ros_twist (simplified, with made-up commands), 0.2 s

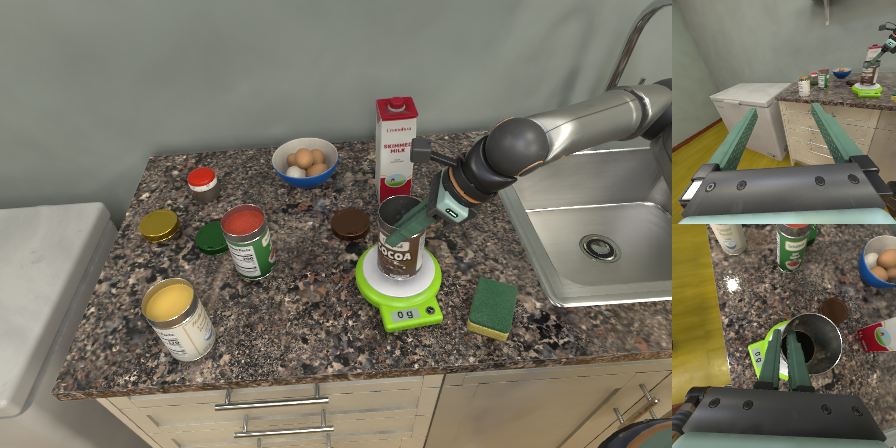R 429 -347 153, 59 -1 -81, -2 -100 -1, 8. L 371 342 238, 72 -69 -7, -69 -72 -7, 80. Camera 381 101 648, 21 -66 -72, -97 -24 -6

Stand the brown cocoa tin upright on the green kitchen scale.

right_twist: {linear: {x: 0.001, y: 0.000, z: -0.015}, angular: {x: -0.02, y: -0.01, z: 0.00}}
right_gripper: {position: 0.000}
left_twist: {linear: {x: 0.000, y: 0.000, z: 0.000}, angular: {x: 0.00, y: 0.00, z: 0.00}}
left_gripper: {position: 0.080}
